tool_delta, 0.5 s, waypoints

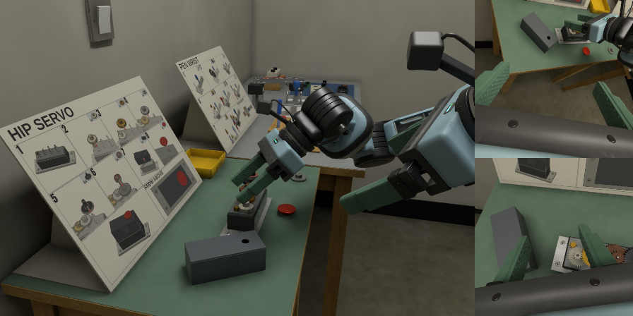R 7 338 666, -74 67 -10, -14 0 99, 63. L 156 181 398, -44 65 62, 63 -27 73, 110. Base. Camera 447, 0 38 92, 100 0 0

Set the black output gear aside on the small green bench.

R488602458490499508493 L500500500500500500500 B500500500
